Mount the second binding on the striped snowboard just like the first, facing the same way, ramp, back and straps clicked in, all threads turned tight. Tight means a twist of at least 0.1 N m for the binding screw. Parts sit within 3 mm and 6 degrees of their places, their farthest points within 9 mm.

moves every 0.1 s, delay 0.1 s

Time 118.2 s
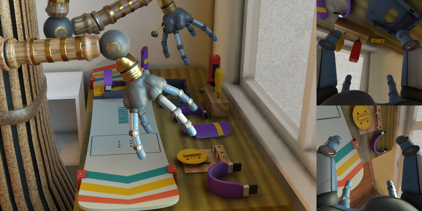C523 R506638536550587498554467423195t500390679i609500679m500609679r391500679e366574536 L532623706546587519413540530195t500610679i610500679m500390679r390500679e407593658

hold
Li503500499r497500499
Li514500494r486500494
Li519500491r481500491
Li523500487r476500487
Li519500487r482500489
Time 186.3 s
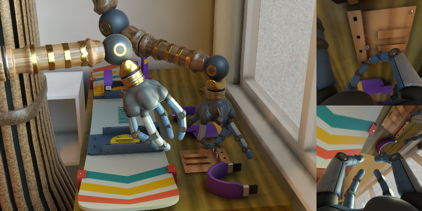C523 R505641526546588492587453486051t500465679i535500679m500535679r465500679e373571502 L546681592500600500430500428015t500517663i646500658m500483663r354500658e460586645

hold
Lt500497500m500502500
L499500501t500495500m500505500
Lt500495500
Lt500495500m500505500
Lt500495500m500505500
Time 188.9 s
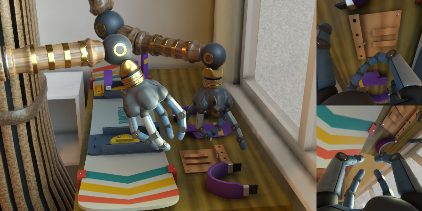C523 R505641526546588492587453486051t500465679i535500679m500535679r465500679e373571502 L541668592501600500429500430003t500511663i631500668m500488663r368500668e451589648

L473479497500510501500
L476487497501513501500
L479494498501515501500
L481498498500517500500
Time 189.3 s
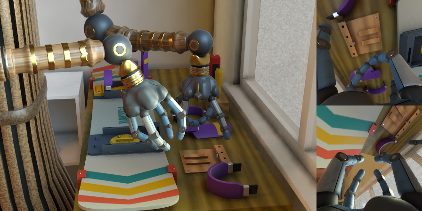C523 R505641526546588492587453486051t500465679i535500679m500535679r465500679e373571502 L530660591500600500418500443003t500511663i631500668m500488663r368500668e443591650

L483499499500518500500
L483499499500518501500
L482499499500517500500
L478500498500515500500
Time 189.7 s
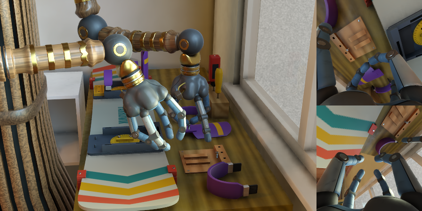C523 R505641526546588492587453486051t500465679i535500679m500535679r465500679e373571502 L523659590500600500405500468003t500511663i631500668m500488663r368500668e437592651

L472500497500513500500
L465500496500510500500
L458500495500506500500
L451500493500504500500
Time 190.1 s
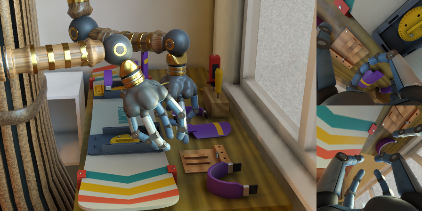C523 R505641526546588492587453486051t500465679i535500679m500535679r465500679e373571502 L509659589500600500401500485003t500511663i631500668m500488663r368500668e425594654

L447500493
L446500493
L447500493500501501500
L451503494
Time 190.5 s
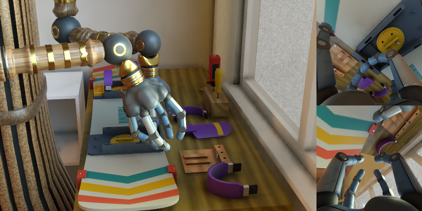C523 R505641526546588492587453486051t500465679i535500679m500535679r465500679e373571502 L486659587501600499401501488003t500511663i631500668m500488663r368500668e409593659

L456506495501501500500
L465509495500501500500e482497510
L475511497
L485512499500501501500
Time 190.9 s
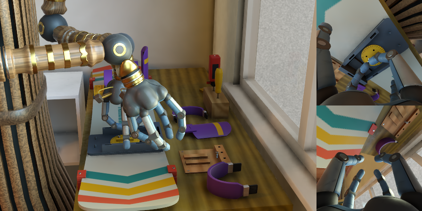C523 R505641526546588492587453486051t500465679i535500679m500535679r465500679e373571502 L469662585501600500401501490003t500511663i631500668m500488663r368500668e400592664

L494512500
L498508500
L500503501
L500501501
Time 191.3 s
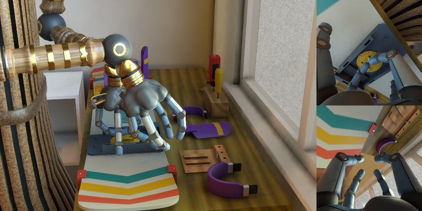C523 R505641526546588492587453486051t500465679i535500679m500535679r465500679e373571502 L466667585500600500400500491003t500511663i631500668m500488663r368500668e399592664

hold
hold
hold
L500502501
L499504502
